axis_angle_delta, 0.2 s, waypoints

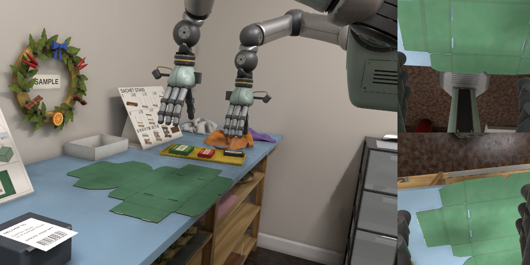R 440 -163 188, -3 9 -100, -1 100 9, 126, tips 0 -75 145, 23 74 147, 0 74 147, -23 74 147. L 558 54 243, 0 0 -100, 0 -100 0, 126, tips 0 76 145, 23 -74 147, 0 -74 147, -23 -74 147. Base. Camera 115 974 391, 38 -91 -18, -91 -40 8

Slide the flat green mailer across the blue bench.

right position: 0.6 -0.9 0.2; rotation: -0.95 -0.28 0.15 3.3
left position: 0.0 0.0 0.0
base: 0.0 0.0 0.0
